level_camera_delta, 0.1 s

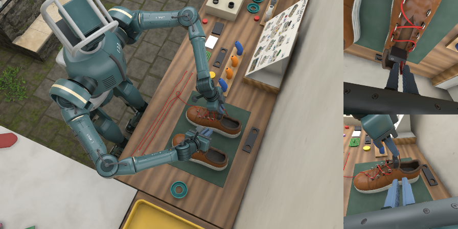R 142 1216 485, 57 52 63, 81 -27 -51, 8. L 212 1234 602, 44 89 -12, 27 0 96, 10. Base. Camera 1392, -2 90 43, 100 2 0

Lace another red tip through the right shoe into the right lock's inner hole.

R500500500500500500505 L497500502500500500509 B500500500
